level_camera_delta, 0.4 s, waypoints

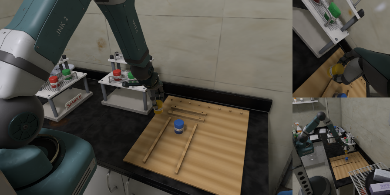R 19 496 736, 13 99 -6, 35 1 94, 33, tips 15 20 124, 24 68 125, 7 69 125. Base. Camera 601, -3 53 84, 100 6 0

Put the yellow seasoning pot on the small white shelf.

R499401500500500500484t501517496i499491498m500492497 B500500500
